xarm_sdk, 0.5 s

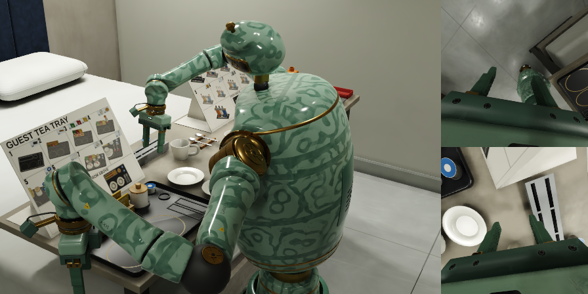R 549 -271 84, 6 15 -99, 94 -34 1, 56. L 329 532 197, 0 0 -100, 38 -93 0, 70. Base. Camera -199 1261 903, 28 -85 -44, -95 -31 0
right.set_servo_cartesian([549.4, -271.0, 83.9, 179.7, -9.0, 70.4])
right.set_gripper_position(436)
left.set_servo_cartesian([328.8, 531.6, 197.4, 179.8, 0.0, 22.2])
left.set_gripper_position(540)
base.move(0.0, 0.0, 0.0)

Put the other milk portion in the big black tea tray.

right.set_servo_cartesian([587.2, -326.8, 82.7, 179.9, -5.9, 48.6])
